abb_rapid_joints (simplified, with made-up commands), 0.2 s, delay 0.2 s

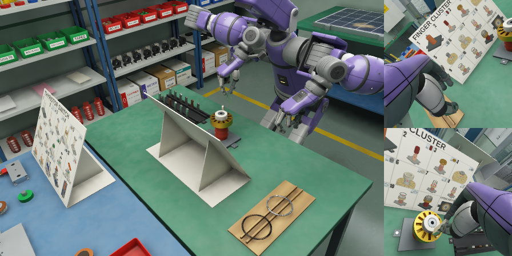R joints 151 14 -93 116 87 -104 124, 431 15 227, 0 -1 -100, 90 -44 1, 1, tips 15 36 124, 16 59 126, 6 44 63, -10 42 56. L joints 150 89 -97 124 94 -70 12, 439 306 203, 0 0 -100, -90 43 0, 33, tips 15 -22 124, 24 -71 125, 6 -71 125, -10 -40 66. Torso joints 338. Base. Camera 1175 740 794, -49 -65 -58, -76 64 -7
T_ROB_R: MoveAbsJ [151.1,13.8,-92.6,116.3,86.8,-104.4,124.2], v10, fine, tool0;
T_ROB_R: g_MoveTo 1.1;
T_ROB_R: Set_thumb [14.6,35.5,124.2];
T_ROB_R: Set_index [16.2,58.9,125.8];
T_ROB_R: Set_middle [6.4,44.4,62.7];
T_ROB_R: Set_ring [-10.0,42.4,56.5];
T_ROB_L: MoveAbsJ [149.7,89.3,-97.3,124.3,94.2,-69.5,11.7], v10, fine, tool0;
T_ROB_L: g_MoveTo 33.5;
T_ROB_L: Set_thumb [15.1,-22.4,124.2];
T_ROB_L: Set_index [23.9,-70.8,125.5];
T_ROB_L: Set_middle [5.8,-71.1,124.8];
T_ROB_L: Set_ring [-10.2,-39.8,66.1];
Set_torso [337.5];
Set_base [0.0,0.0,0.0];

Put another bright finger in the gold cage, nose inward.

T_ROB_R: MoveAbsJ [147.3,10.3,-98.5,116.9,82.9,-102.1,132.9], v150, fine, tool0;
T_ROB_R: g_MoveTo 0.0;
T_ROB_R: Set_thumb [15.7,47.0,120.2];
T_ROB_R: Set_index [17.8,47.7,122.1];
T_ROB_R: Set_middle [6.4,44.4,62.6];
T_ROB_R: Set_ring [-10.0,42.4,56.4];
T_ROB_L: MoveAbsJ [149.7,89.4,-97.3,124.2,94.3,-69.5,11.6], v10, fine, tool0;
T_ROB_L: g_MoveTo 33.6;
T_ROB_L: Set_thumb [15.0,-22.5,124.2];
T_ROB_L: Set_index [23.9,-71.3,125.5];
T_ROB_L: Set_middle [5.9,-71.5,124.9];
T_ROB_L: Set_ring [-10.3,-39.8,66.2];
Set_base [0.1,0.0,0.0];
